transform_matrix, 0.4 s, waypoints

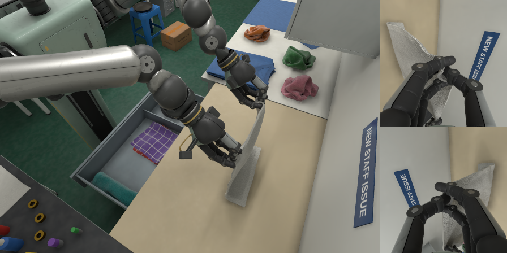R 794 -105 1120, 73 1 -68, -68 3 -73, 0, tips 0 4 139, 23 -6 141, 0 19 150, -23 -4 141. L 792 111 1119, 73 -1 -69, 69 2 73, 0, tips 0 5 144, 23 10 141, 0 -11 149, -23 10 141. Base. Camera 832 -359 1592, -32 49 -81, 87 49 -4
right matrix: -0.014 -0.681 0.732 0.794 -1.000 0.028 0.008 -0.105 -0.026 -0.731 -0.681 1.120; gripper: 0.000; thumb: 0.000 0.004 0.139; index: 0.023 -0.006 0.141; middle: 0.000 0.019 0.150; ring: -0.023 -0.004 0.141
left matrix: -0.002 0.688 0.726 0.792 1.000 0.018 -0.015 0.111 -0.023 0.725 -0.688 1.119; gripper: 0.000; thumb: 0.000 0.005 0.144; index: 0.023 0.010 0.141; middle: 0.000 -0.011 0.149; ring: -0.023 0.010 0.141
base: 0.000 0.000 0.000

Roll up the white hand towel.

right matrix: -0.015 -0.728 0.686 0.768 -1.000 0.025 0.004 -0.104 -0.020 -0.685 -0.728 1.096; thumb: 0.000 0.014 0.132; middle: 0.000 -0.004 0.141
left matrix: -0.003 0.734 0.679 0.766 1.000 0.013 -0.011 0.110 -0.017 0.679 -0.734 1.094; thumb: 0.000 -0.016 0.130; index: 0.023 0.011 0.140; middle: 0.000 0.011 0.140; ring: -0.023 0.011 0.140
